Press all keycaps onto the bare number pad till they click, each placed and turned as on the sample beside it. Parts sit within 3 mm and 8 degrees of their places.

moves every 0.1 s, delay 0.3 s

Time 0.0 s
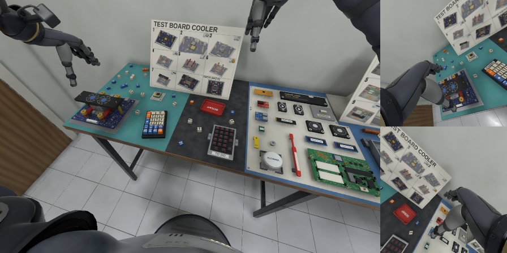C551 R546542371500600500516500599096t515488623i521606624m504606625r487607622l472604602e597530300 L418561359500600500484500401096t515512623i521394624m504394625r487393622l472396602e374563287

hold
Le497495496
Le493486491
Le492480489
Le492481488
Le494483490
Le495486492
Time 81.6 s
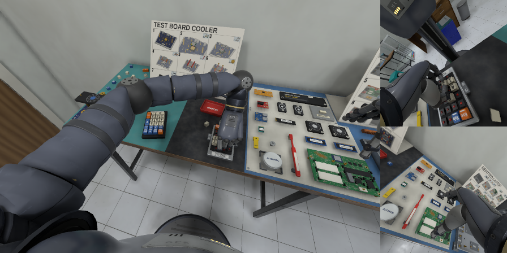C551 R606573306500600500533500594096t515488623i521606624m504606625r487607622l472604602e638547215 L529613324500600500526500597005t518468606i518441608m507456565r490458558l478459552e464561328

L500496500t499509501i499488499m500500506r500501506l500501502
L500494502502500500500i498490499m500500506l500500502
L504493513509500498500m500500504l500500502e501485502
L507493522515500496500t499502499m499500503r500500502
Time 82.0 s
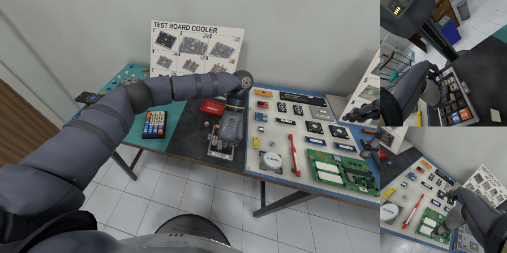C551 R606573306500600500533500594096t515488623i521606624m504606625r487607622l472604602e638547215 L529613324500600500526500597009t518470607i518437609m507456567r490459559l478460554e464561328

L505495517511500497500r500500502l500500502
L502498507m500500501l500500502
hold
Ll501501502
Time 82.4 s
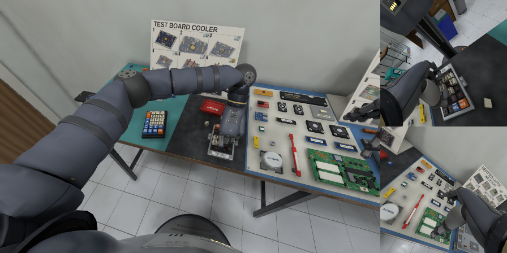C551 R606572306500600500533500594096t515488623i521606624m504606625r487607622l472604602e638547216 L531609329503599512526488596022t517479607i516427608m506456573r490460564l478460556e465555329

hold
hold
L499504499
L499508499500500499500
L500511500
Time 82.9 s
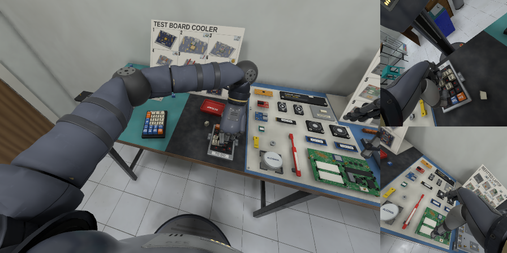C551 R606572306500600500533500594096t515488623i521606624m504606625r487607622l472604602e638547216 L531609331504599515526484595023t516479606i516427608m506456574r490460566l479461559e465554329

L500512501
L500515502
L501517503i499498503
L501516504i499497505
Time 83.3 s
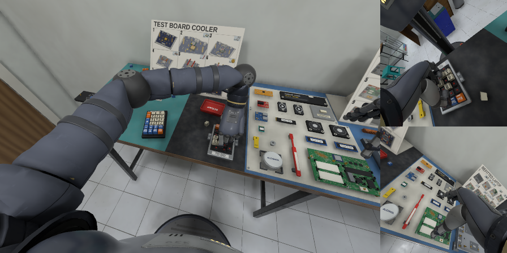C551 R606572306500600501533499594096t515488623i521606624m504606625r487607622l472604602e638547216 L531612331504599515526485595022t516479606i517428606m506456574r490460566l479461559e464556329

Li498496507
Li498495508
Li498494509
L500512505i498493510
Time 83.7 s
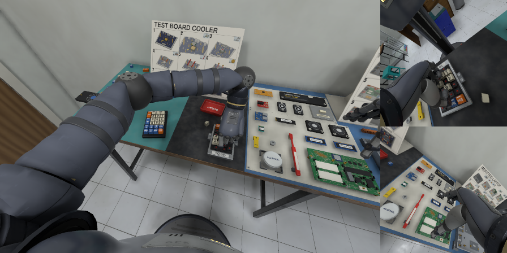C551 R606572306500600501533499594096t515488623i521606624m504606625r487607622l472604602e638547217 L532613331504599513526486596021t516479606i518430602m506456574r490460566l479461559e465557330

L500501505i497492511
L500491502501499500500t501497500i499498507
L497489494494495501500i500501500
L494490488487490502500t501494499i502506496m500500497r500500497l500500498e493503501
L493491494489482502500t500495499i501506496l500500497e487502502
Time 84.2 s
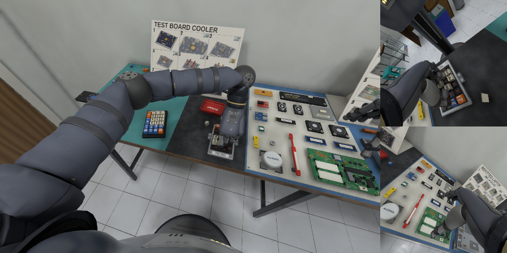C551 R606572306500600501533499594096t515488623i521606624m504606625r487607622l472604602e638547216 L531611331504599513526486596022t516479606i517428608m506456574r490460566l479461559e465557329

L494492505496475502500t499500500i500501499m500500501r500500501l500500501e480501503
L493493513499468503500t500502501l500500502e473498504
L493494516499463503500e469497504
L493495517499460504500
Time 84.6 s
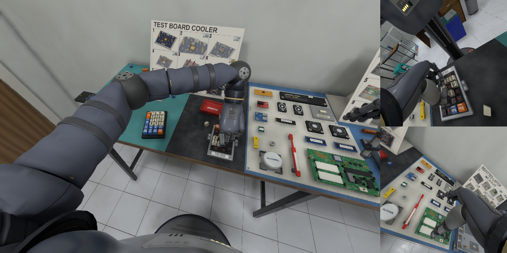C551 R606573306500600501533499594096t515488623i521606624m504606625r487607622l472604602e638547216 L529608328500600501511499599015t517474606i517432607m506456572r491460563l479461558e462558329

L492496517498460504500
L492498518497461504500
L492499518497461503500e466497498
L492500518497460503500e466494497
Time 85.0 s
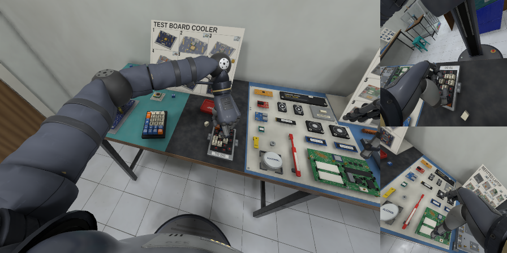C551 R606573306500600500533500594096t515488623i521606624m504606625r487607622l472604602e638547215 L526605334495600498459500591017t517476607i517431607m506456574r491460566l479461559e449557331

L491501518496460502500e467495496
L490504518496461501500e469497495
L490505518496461501500e471496494
L491506517497460500500e471490493
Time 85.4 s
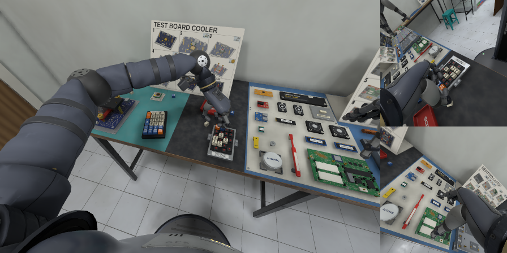C551 R606573306500600500533500594096t515488623i521606624m504606625r487607622l472604602e638547215 L523605341493599490415500553017t517476607i517431607m506456574r491460566l479461559e435556330

L492507515499461500500
L493507512500465500500
L494507510500470500500
L495506508500478500500
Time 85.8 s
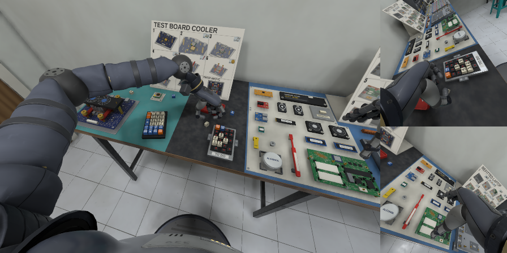C551 R606573306500600500533500594096t515488623i521606624m504606625r487607622l472604602e638547215 L519607349500598482400500497017t517476607i517431607m506456574r491460566l479461559e423553328

L498503505500486500500
L499502502500493500500
L499501500500497500500
hold
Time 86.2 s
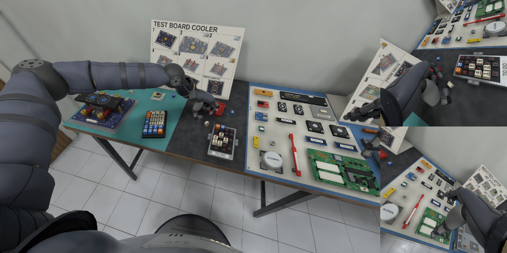C551 R606572306500600500533500594096t515488623i521606624m504606625r487607622l472604602e638547216 L517609354508598484411500454017t517476607i517431607m506456574r491460566l479461559e417547326

hold
hold
L505508496
L509516492
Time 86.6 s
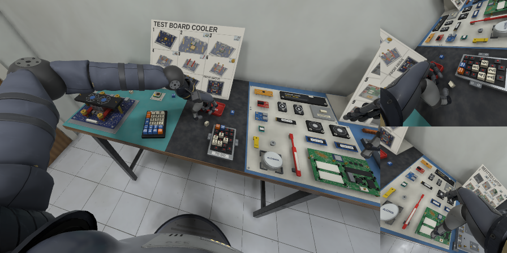C551 R606572306500600500533500594096t515488623i521606624m504606625r487607622l472604602e638547216 L516609354509598484414500448017t517476607i517431607m506456574r491460566l479461559e416547326

L507519493
L502518497e503505501
L500514500
L500510500t500495500i500504501
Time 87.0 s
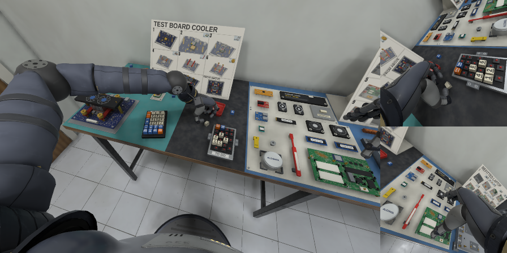C551 R606572306500600500533500594096t515488623i521606624m504606625r487607622l472604602e638547216 L519614352509598484414500448017t517476607i517431607m506456574r491460566l479461559e418548326

L500506500
L500503500i500505500
Lt500498500i501506500
hold
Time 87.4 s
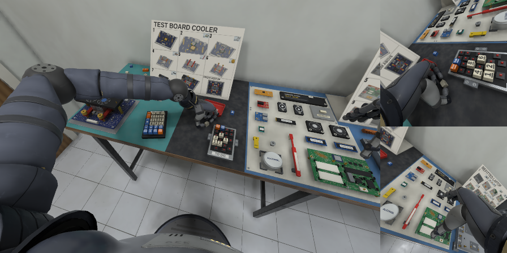C551 R606573306500600500533500594096t515488623i521606624m504606625r487607622l472604602e638547216 L519620352509598484414500449014t517474607i517433608m506456574r491460566l479461559e419551327

Lt500498500i500505500
Lt500497500i500505500
Li500503500
Lt501500498i501502498m500500499
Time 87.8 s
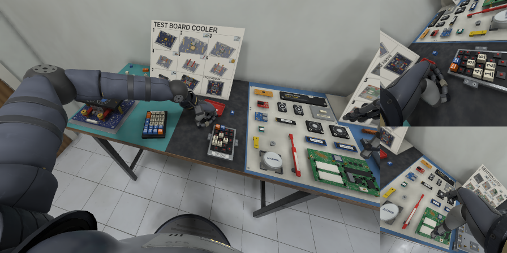C551 R606573306500600500533500594096t515488623i521606624m504606625r487607622l472604602e638547216 L519620352509598484414500448007t517470607i518439608m506456574r491460566l479461559e419551327

Lt501497497i501504496m500500497r500500497l500500498
Li501504497l501500497
L499499500t500496498i500505498m500500497r500500497
L500494500t500497499m500500497r500500497l501499497
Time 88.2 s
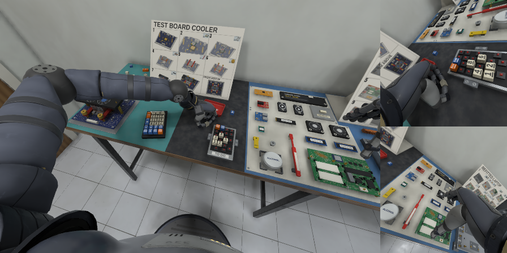C551 R606573306500600500533500594096t515488623i521606624m504606625r487607622l472604602e638547216 L519620352509598484414500448006t517470606i518441608m507456574r491460566l479461559e419551327

L500488500501500500500i501506498m500500497
L500483499507500504500m500500497r499500497l500500498
L500481497514500509500m500500497r499500497l500500498
L499478497521499514500
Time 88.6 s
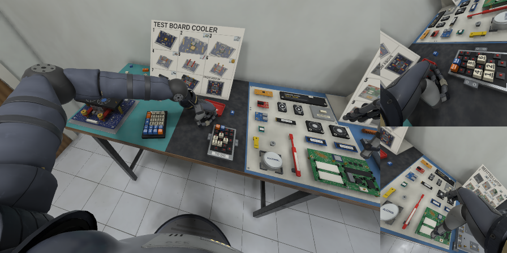C551 R606573306500600500533500594096t515488623i521606624m504606625r487607622l472604602e638547215 L519618352509598485414500449004t518468606i518441608m507456570r491460562l479460556e419551327

L495477498526498517500m500500497r500499498l500499498
L489480499528498518500
L482487501528498518500
L478496503528498518500m500499498r500499499l500499499e519486502
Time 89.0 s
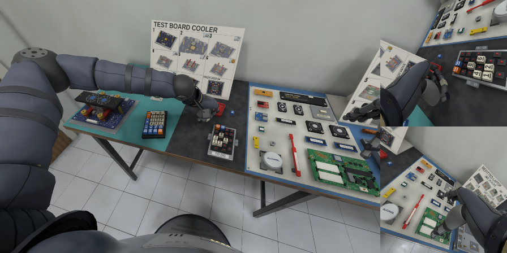C551 R606573306500600500533500594096t515488623i521606624m504606625r487607622l472604602e638547216 L518610352494599508415499448004t518468606i518441608m507456566r490460559l479460553e421542327

L477504504527498518500
L480513504520498514500
L483521503511498508500r500499499
L489523502505498504500
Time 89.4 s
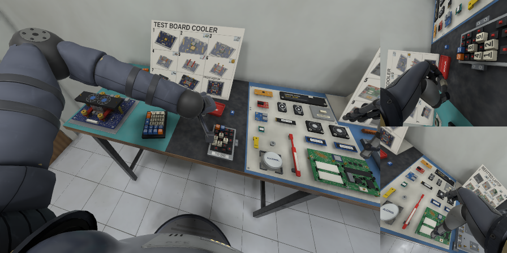C551 R606573306500600500533500594096t515488623i521606624m504606625r487607622l472604602e638547216 L509605354469583547417500445005t518468606i518441608m507456563r490459557l478459552e428534328

L496519501
L500515500500499500500e506508502
L500513499
L500509500
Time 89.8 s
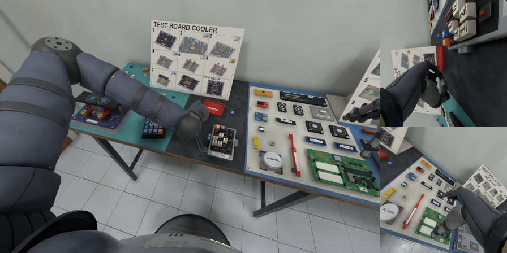C551 R606573306500600500533500594096t515488623i521606624m504606625r487607622l472604602e638547215 L503613356459571558418500442005t518468606i518441608m507455563r490458556l478458551e433538329

L500505500t500498499i501505498r500499499
L500502500t500499499i500502499r500499500
Lt500501500i500499500r500501500
Lt500503500i500498500r500501500
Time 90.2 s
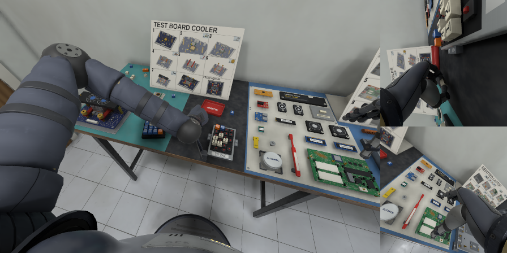C551 R606573306500600500533500594096t515488623i521606624m504606625r487607622l472604602e638547215 L502618356459571557419500442005t518468606i518441608m507455563r490458556l478458551e434541330

Lt500504501i500497499
Lt500505500i500496500
Lt499506500i499492500m500501505r500501502l500501501
Li499493500m500502507r500501506l501502506
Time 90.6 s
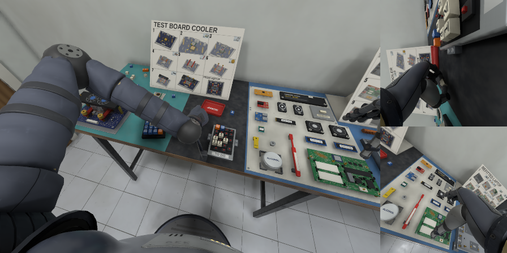C551 R606573306500600500533500594096t515488623i521606624m504606625r487607622l472604602e638547215 L503618356459571557419500442008t518470607i518439609m507455563r490458556l478458551e434542330

Li499496499m500501508r500501505
Lm500500506l500501502
Lm500499504r500500502l500500502
L499494500
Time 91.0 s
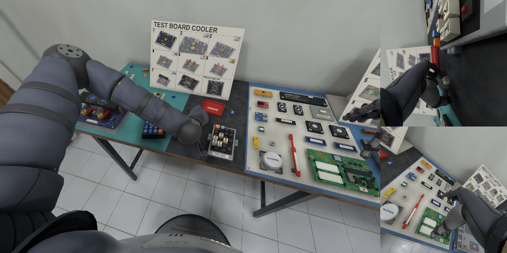C551 R606573306500600500533500594096t515488623i521606624m504606625r487607622l472604602e638547215 L503618356459571557419500442017t517476607i517431608m507457568r491459560l479460555e434542330

L499488500498500499500t500499500r500500502
L499483500489500493500m500500501r500500502l500500502
L499481501480500486500
L498481501474500481500r499500502e457488486
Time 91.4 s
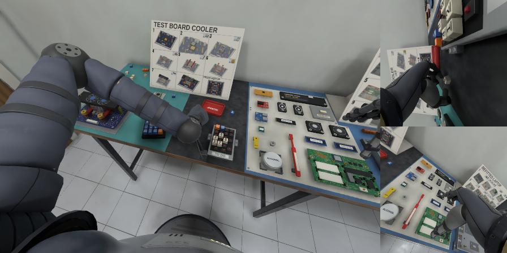C551 R606573306500600500533500594096t515488623i521606624m504606625r487607622l472604602e638547215 L502616356459571557419500442018t517476607i517431608m507456573r491459563l478461558e434541330

L498482502471500478500e458491484
L499485501470500478500r500500501
L500488501472500479500
L501492502482500486500
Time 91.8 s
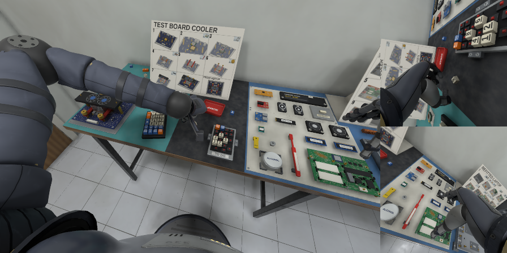C551 R606573306500600500533500594096t515488623i521606624m504606625r487607622l472604602e638547215 L503610355476592532419499442017t517476607i517431608m507456574r490460565l478461559e421536326

hold
hold
hold
hold
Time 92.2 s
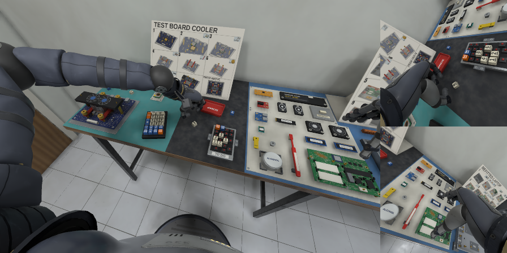C551 R606573306500600500533500594096t515488623i521606624m504606625r487607622l472604602e638547215 L504606355500600500418500442017t517475607i517431608m507456574r490460566l478461559e409536321

hold
L501508499500496500500t501497500i501503500
L503513499500494500500t500498499i500502499
L502510500500496500500t500497500i500503500
Lt500499499
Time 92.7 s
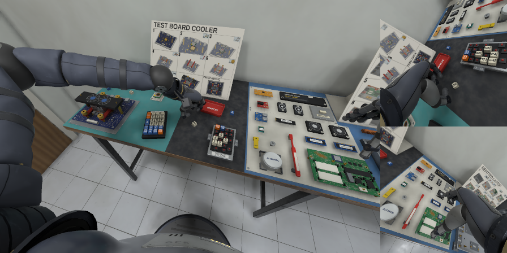C551 R606573306500600500533500594096t515488623i521606624m504606625r487607622l472604602e638547215 L504606354500600500418500442017t517475607i517431608m507456574r490460566l478461559e408537321

Lt500499500
Li500502500
L500500500t500501500i500500501
Lt501500500i500499500
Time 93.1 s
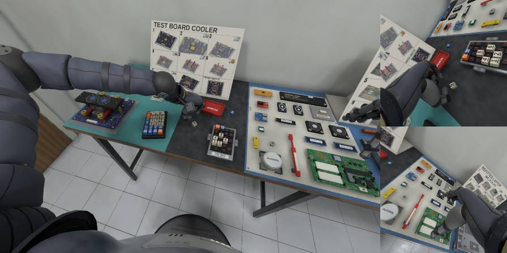C551 R606573306500600500533500594096t515488623i521606624m504606625r487607622l472604602e638547215 L504609354500600500422500437012t517472606i517434608m507456574r490460566l478461559e410539322

Li500499500
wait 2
L501508498t499500500
L503516496
L503521496
L502520497500501500500t500496500i500504500
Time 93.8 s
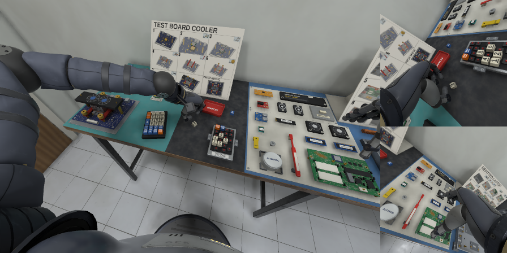C551 R606573306500600500533500594096t515488623i521606624m504606625r487607622l472604602e638547215 L504609354500600500422500438012t518472606i517434608m507456574r490460566l478461559e410539322

L501515499t500495500i500505500e503506502
L500509500i501505500
L500504500i500505500
Li500505500
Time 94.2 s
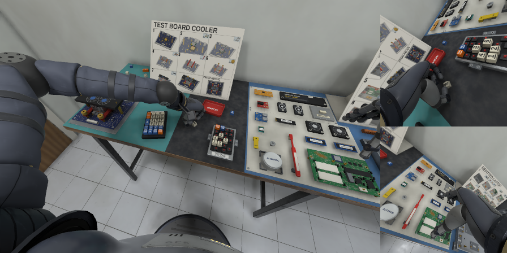C551 R606573306500600500533500594096t515488623i521606624m504606625r487607622l472604602e638547215 L505617353500600500422500438011t517471606i517434608m507456574r490460566l478461559e411544323

Lt500503500i500501500
Lt501500499i501502498m500500498r500500499l501500499
L499500500t501498499i501502498m500500497r500500497l501500497
L499494500t501495499i501503499m500500497
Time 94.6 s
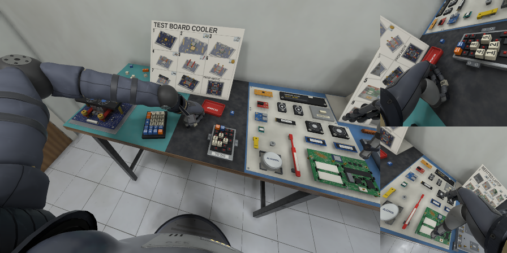C551 R606573306500600500533500594096t515488623i521606624m504606625r487607622l472604602e638547215 L506620353500600500421500438005t517468606i518440608m507456574r490460566l478461559e412544324

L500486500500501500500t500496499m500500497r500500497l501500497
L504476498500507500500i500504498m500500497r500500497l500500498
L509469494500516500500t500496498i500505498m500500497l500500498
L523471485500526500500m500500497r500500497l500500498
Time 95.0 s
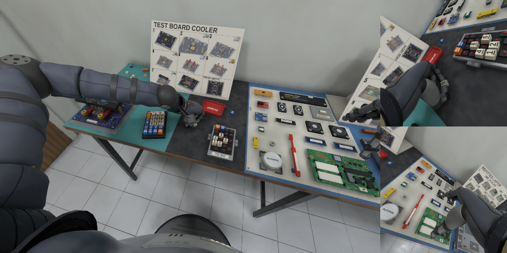C551 R606573306500600500533500594096t515488623i521606624m504606625r487607622l472604602e638547215 L505619353500600500421500438005t518468606i519440608m507456571r490460563l479461557e411544324

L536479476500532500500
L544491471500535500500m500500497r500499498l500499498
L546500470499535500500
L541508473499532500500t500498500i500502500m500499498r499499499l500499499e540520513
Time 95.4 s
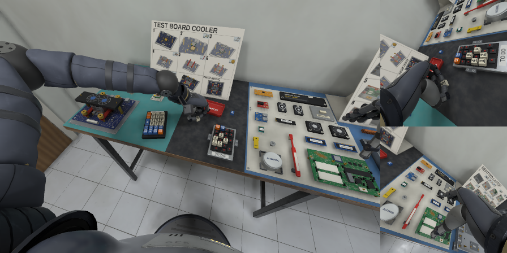C551 R606573306500600500533500594096t515488623i521606624m504606625r487607622l472604602e638547215 L510608350500600500410500457004t518468606i518440608m507456568r490460560l479461555e413537324

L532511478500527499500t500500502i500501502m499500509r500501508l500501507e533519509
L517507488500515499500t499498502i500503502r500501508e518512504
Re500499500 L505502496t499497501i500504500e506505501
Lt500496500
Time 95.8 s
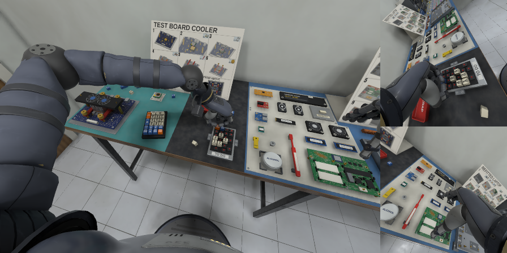C551 R606573306500600500533500594096t515488623i521606624m504606625r487607622l472604602e638547215 L529606337499600499400499506000t518464605i519445606m507456565r490459558l479460553e428542329

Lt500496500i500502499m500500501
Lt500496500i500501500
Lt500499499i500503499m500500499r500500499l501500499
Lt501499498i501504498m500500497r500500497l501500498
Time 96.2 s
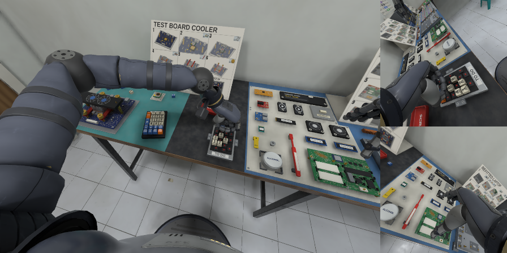C551 R606573306500600500533500594096t515488623i521606624m504606625r487607622l472604602e638547216 L533608334500600499402500519000t517461606i519448608m506457574r490460566l478461560e433545330

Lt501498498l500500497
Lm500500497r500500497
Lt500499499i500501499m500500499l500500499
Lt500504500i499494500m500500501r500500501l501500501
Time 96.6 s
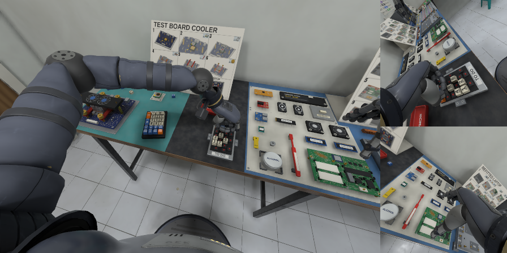C551 R606573306500600500533500594096t515488623i521606624m504606625r487607622l472604602e638547215 L533608334500600499402500519000t517460606i519449608m506457572r490460565l479461559e433545330

L500499500501500500500t500510501i498487500m500500502l500500502
Lt500511501i498486500m500500502r500499503
Lm500500502r500500502l500500502
Lm500500502
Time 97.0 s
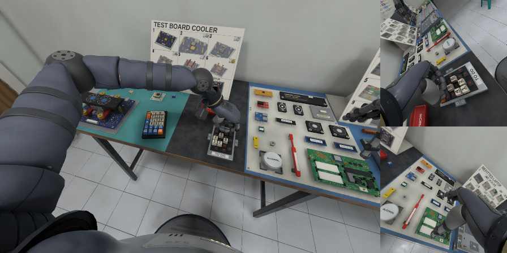C551 R606573306500600500533500594096t515488623i521606624m504606625r487607622l472604602e638547215 L533608334500600499402500519000t517461606i519448608m506457571r490460563l479461557e433545330

L500499500
hold
hold
hold
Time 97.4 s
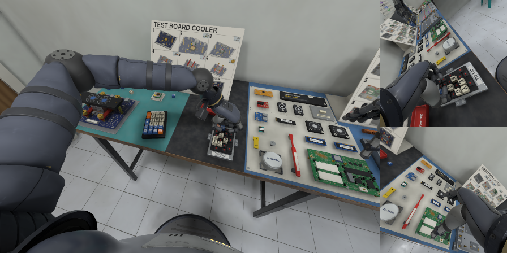C551 R606573306500600500533500594096t515488623i521606624m504606625r487607622l472604602e638547215 L533608334500600500402500519011t517472607i517434608m506457573r491460565l479461559e433545330

hold
hold
R504500497500501500500 L493497498500499500500
R509500493500503500500 L484493496500497500500
